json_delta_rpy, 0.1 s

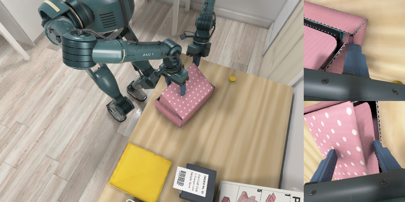R 474 -44 122, 21 0 -98, -98 4 -21, 66. L 459 114 85, 21 -39 -90, 14 92 -37, 0. Base. Camera 723 -426 865, -34 32 -88, 74 67 -4

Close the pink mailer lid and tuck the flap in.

{"right": {"position": {"x": -2.4, "y": 0.1, "z": -3.5}, "rotation": {"roll": -0.2, "pitch": -2.7, "yaw": 0.0}, "grip": 0.56}}
